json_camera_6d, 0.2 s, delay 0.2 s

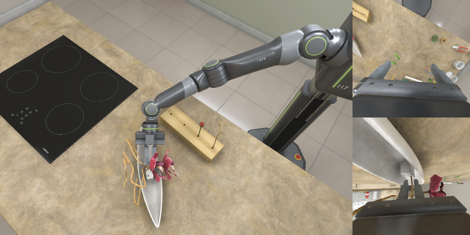R -100 174 954, -1 100 8, 100 1 3, 15. L 475 180 499, -4 52 85, 94 31 -15, 110. Camera 979, 4 -52 -85
{"right": {"position": [-0.100, 0.174, 0.954], "rotation": [-0.032, -0.075, 0.997, 0.999, 0.008, 0.032], "gripper": 0.015}, "left": {"position": [0.475, 0.180, 0.499], "rotation": [0.342, -0.795, 0.501, 0.939, 0.310, -0.148], "gripper": 0.110}}

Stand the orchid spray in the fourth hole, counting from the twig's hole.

{"right": {"position": [-0.101, 0.195, 0.949], "rotation": [-0.032, -0.076, 0.997, 0.999, 0.009, 0.032], "gripper": 0.015}, "left": {"position": [0.474, 0.179, 0.499], "rotation": [0.342, -0.795, 0.501, 0.939, 0.310, -0.148], "gripper": 0.110}}
